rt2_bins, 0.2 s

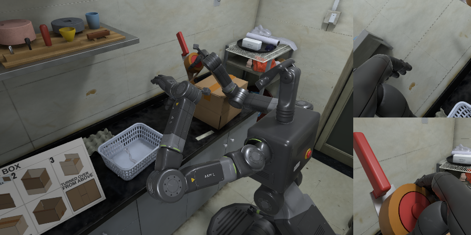R 652 -120 402, 76 1 -65, 30 -89 34, 96, tips 15 -11 123, 21 105 124, 3 105 126, -13 103 123, -28 100 105. L 465 271 422, 57 0 -82, -77 34 -54, 96, tips 15 12 123, 21 -106 124, 4 -106 125, -13 -107 122, -28 -103 103. Base. Camera -188 820 934, 58 -56 -60, -69 -73 2

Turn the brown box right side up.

0 128 128 128 128 128 128 28 128 128 128 128 128 128 128 128 128 128 128 128 128 128 128 128 128 128 128 128 128 0 128 128 128 128 128 128 128 128 128 128 128 128 128 128 128 129 135 128
